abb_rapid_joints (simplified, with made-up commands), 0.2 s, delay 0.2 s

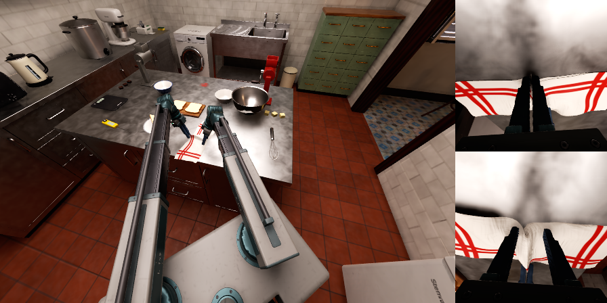R joints 12 74 75 16 -79 -55, 646 -231 16, 25 22 -94, -67 75 0, 40. L joints -20 197 198 19 -101 -119, 728 -157 19, -29 -23 -93, 63 -78 0, 4. Torso joints 651. Camera 26 -37 696, 54 -31 -78, -49 -87 0
T_ROB_R: MoveAbsJ [11.9,73.9,74.8,15.8,-78.7,-55.2], v10, fine, tool0;
T_ROB_R: g_MoveTo 40.0;
T_ROB_L: MoveAbsJ [-20.0,197.2,197.5,18.8,-101.1,-119.1], v10, fine, tool0;
T_ROB_L: g_MoveTo 3.5;
Set_torso [651.3];

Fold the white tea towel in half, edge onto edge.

T_ROB_R: g_MoveTo 54.0;
T_ROB_L: MoveAbsJ [-20.0,197.5,197.8,18.7,-101.2,-119.1], v10, fine, tool0;
T_ROB_L: g_MoveTo 4.8;
